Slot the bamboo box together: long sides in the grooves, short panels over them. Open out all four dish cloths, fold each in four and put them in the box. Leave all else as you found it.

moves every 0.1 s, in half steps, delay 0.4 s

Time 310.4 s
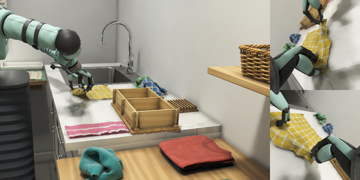C516 R443602594500600500587500549001t513534602i517547604m503548604e442535514 L423611631500600500403500526024t512480605i517443605m503444605e354558694

Lt501493499i500507499m500505500
Lt500493499i500507499m500505500
Lt500493500i500507500m500505500
Lt500495500i500506500m500505500
Lt500495500i500507498m500505500
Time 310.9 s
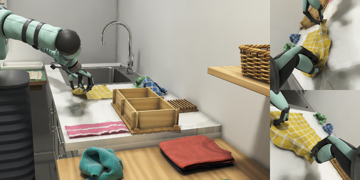C516 R443602594500600500587500549001t513534602i517547604m503548604e442535514 L423611631500600500403500526010t513473605i518451606m503452605e354558694

Lt500493500i500507498m500506500
Li500504499
Lt501492498i499507498m500503499
Lt501488497i498510497m501505498
hold
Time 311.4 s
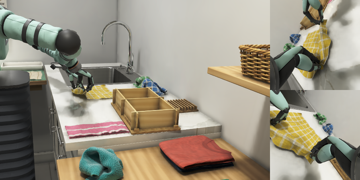C516 R443602594500600500587500549001t513534602i517547604m503548604e442535514 L423611631500600500403500526000t512468606i518456606m503458606e354558694

hold
hold
hold
hold
hold
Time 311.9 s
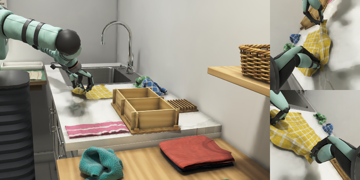C516 R443602594500600500587500549001t513534602i517547604m503548604e442535514 L424611631500600500403500526000t512467606i518456606m504462606e354558694

L498500501t501484495i499511496m500503498
L498498501i499512496m500504498
L498494501
L498488499t501484495
L498484499
L497482503
L500478506
L502476509
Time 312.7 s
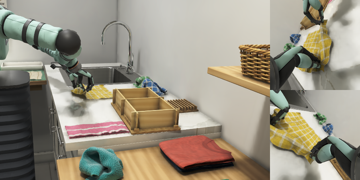C516 R443602594500600500587500549001t513534602i517547604m503548604e442535514 L424610631500600500403500525000t513466606i519456606m504463605e354557694

L500478508
L501484504
L499490502
hold
hold
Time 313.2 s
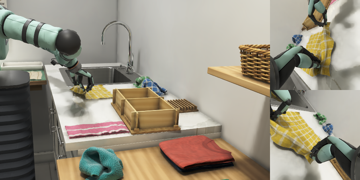C516 R443602594500600500587500549001t513534602i517547604m503548604e442535514 L424605633500600500403500525000t513466606i520456606m504463605e354554696

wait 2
R504492501 L502492501500498500500
R510486503500502500500 L509486505500496500500
R517482507 L514478508500492500500
R521478508500502500500 L518472509500488500500
R524478509 L522472511500486500500
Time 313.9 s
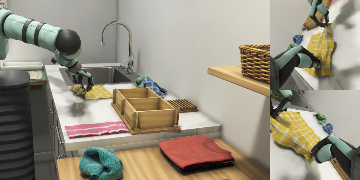C516 R443602595500600500587500549001t513534602i517547604m503548604e442535514 L424604633500600500403500525000t513466606i520455606m504463605e355553697

R528482512500502500500 L524478511500484500500
R531488513500504500500 L528486512501484498500
R533494516 L531494515501482498500
R535498517501502498500 L531498515500482500500
R533502516501504498500 L529502515500482500500
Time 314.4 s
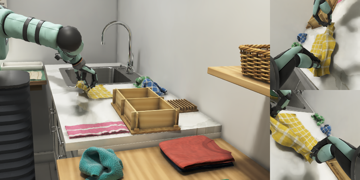C516 R449597597500600500588500548001t513534602i517547604m503548604e443532515 L430598636500600500401500515000t513466606i520455606m504463605e359550696

R531512513 L527510514501484498500
R530518513500502500500e499508518 L526516512501484498500
R528520512e498510520 L524520511500484500500
R526522512501502498500e497516518 L524520511500486500500
R526524512501504498500e497518518 L522520511502486499500
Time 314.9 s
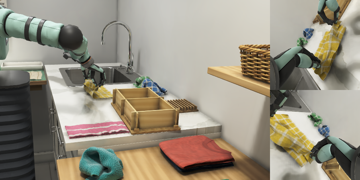C516 R459598602500600500589500545001t513534602i517547604m503548604e443532520 L439599640500600500400500498000t513466606i520455606m504463605e363552693

R524522511e496516520 L522518511502486499500
R521518508 L518516509500488500500
R517514507502502501500 L514512508500490500500
R515514506 L512512508501492498500
R513512506501502498500 L511512505501492498500
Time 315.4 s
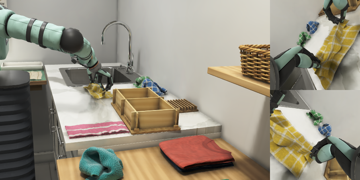C516 R467605605500600500590500543001t513534602i517547604m503548604e442536525 L446605643500600500401500484000t513466606i520456606m504463605e366556688

R511510505 L509508505500494500500
R508506502 L507504504500496500500
R502502501
hold
L498498499
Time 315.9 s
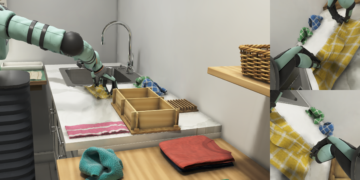C516 R472609608500600500591500541001t513534602i517547604m503548604e441539528 L450609646500600500403500475000t513466606i520456606m504463605e368558685

R499496498
hold
hold
R500496500t500502500i500499500 Lt501488496i497510496m500500499
Rt500495501i500504501m500504501 L500496500t500498499i498501499m499491502
R500494500t499488502i500509501m500509501 Lt500510499i499490500m499482501
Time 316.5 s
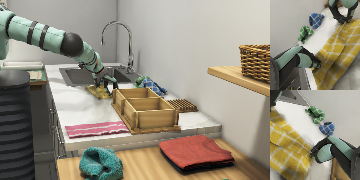C516 R473610608500600500591500541001t513534602i517547604m503548604e441539529 L451610646500600500403500474000t513466606i520456606m504463605e369558685

R502494501t499486502i500511501m500510501 L500494500t501514499i499488499m500483501
R504492501 L502492501t501515499i500487499m500488499
R504490501 L504490501t500508499m500493499
R506486502 L506486502i500497500
R505482504 L508482502m500498500
R505478504 L507478504
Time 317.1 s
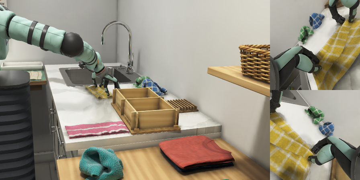C516 R474610608500600500591500541023t512522605i517557605m503558605e441539529 L452609647500600500403500474019t513477605i518445605m503445606e369557685

R505474504 L505474504
R504468501 L504466501
R502462501 L502462501
R500466500 L500466500
R499476498 L498476499
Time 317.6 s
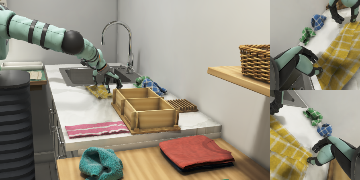C516 R476605610500600500591500541026t512520605i517559605m503559605e442536530 L454605648500600500403500474025t513480604i518441605m503442605e371555685

R499486498 L498486499
R498494499
hold
hold
R494498500504500495500t500498500i500502500m500502500 L493500494502498494500t500503500i500497500m500497500
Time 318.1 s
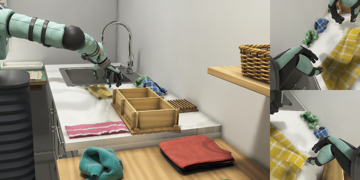C516 R476598610500600500591500541026t512520605i517559605m503559605e443533529 L455598648500600500403500474025t513480604i518441605m503442605e371552686

R487500500505500489500t500493500i500507500m500507500e499504496 L489502488504496487500t500509500i500492500m500491500e491508502
R482504499508498481500t500491500i500509500m500508500e498512491 L484504485508496479500i500491500
R475506499511496476500e496524486 L478506481509496476500i500494500
R475506501514498475500m500503500e494532486 L477508481508496473500
R477506501514498475500e491534489 L477508481508496473500
R479510500511498478500e490534491 L480510484509498478500
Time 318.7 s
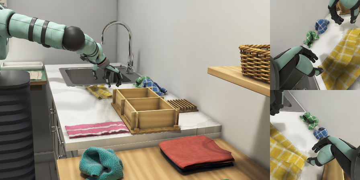C516 R475599610506600503591493541034t512516605i517563606m503563605e443534527 L454599647507600502404507472036t512485604i518436605m503436605e369554687

R484512499509498482500e491528495 L487512488506498481500
R490516499e494522500 L492516491
R496516501 L497516495
R498518499 L498518499
R501518498 L498518499
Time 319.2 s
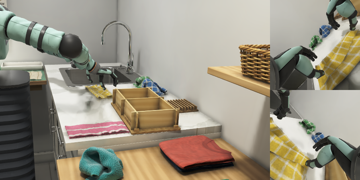C516 R470601611528595514585469542044t512511605i517568605m503567605e440542524 L449601642530595510410531471043t512488604i518433605m503433605e362563685

R500514500 L500514500
R502510501501500498500 L503510503
R507504504 L509504505
R513498506 L515498506501500498500
R515496506 L518498509
